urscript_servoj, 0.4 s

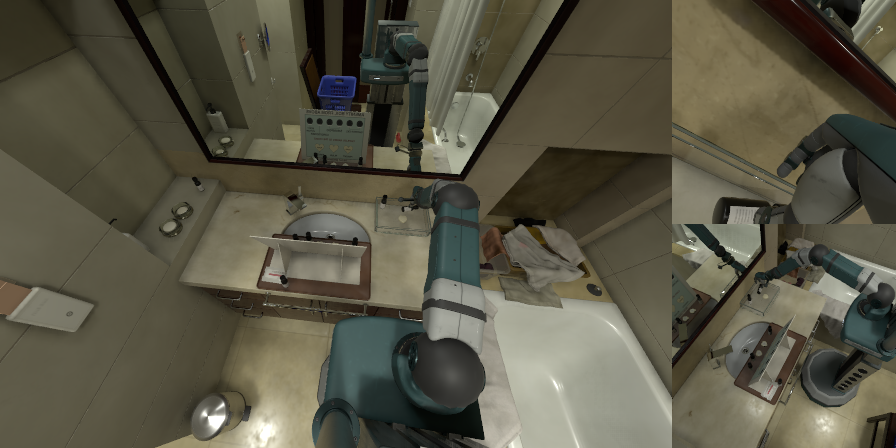R joints 8 76 66 -9 6, 790 -88 905, 18 3 -98, 96 -22 17, 22, tips 15 21 124, 15 72 125, 6 43 74. Torso joints 813. Base. Head 8 55. Camera 12 183 1755, 57 8 -82, 14 -99 0
servoj([0.1445, 1.3181, 1.1581, -0.1526, 0.0988])
rq_move(196)
set_thumb([0.015, 0.021, 0.124])
set_index([0.015, 0.072, 0.125])
set_middle([0.006, 0.043, 0.074])
set_torso([0.813])
set_base([0.000, 0.000, 0.0000])
set_head([0.1403, 0.9587])

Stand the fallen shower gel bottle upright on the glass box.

servoj([0.1535, 1.2934, 1.1667, -0.1742, -0.3067])
set_index([0.015, 0.073, 0.125])
set_middle([0.006, 0.044, 0.074])
set_base([0.000, 0.000, 0.0001])
set_head([0.1400, 0.9570])
